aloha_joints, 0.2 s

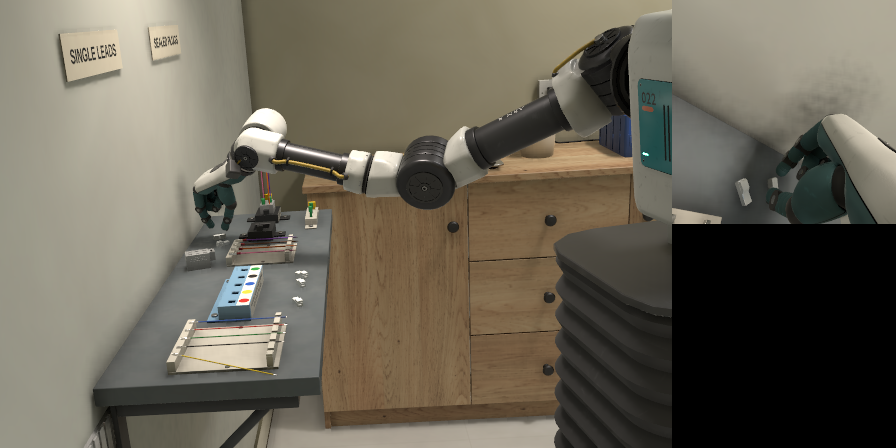R joints 56 31 50 3 -62 3, 629 -607 891, 0 -26 -97, 90 -42 12, 5, tips 15 32 124, 16 61 125, 6 44 74, -10 40 66, -21 39 59. Torso joints 276. Base. Camera 599 781 1267, -14 -95 -28, -98 16 -7
[0.977, 0.549, 0.877, 0.059, -1.075, 0.060, 0.05, 0.015, 0.032, 0.124, 0.016, 0.061, 0.125, 0.006, 0.044, 0.074, -0.010, 0.040, 0.066, -0.021, 0.039, 0.059, 0.276, 0.000, 0.000, 0.000]

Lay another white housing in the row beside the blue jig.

[0.969, 0.538, 0.917, 0.020, -1.192, 0.475, 0.06, 0.015, 0.032, 0.124, 0.015, 0.062, 0.125, 0.006, 0.044, 0.074, -0.010, 0.040, 0.066, -0.021, 0.039, 0.059, 0.276, 0.000, 0.000, 0.000]
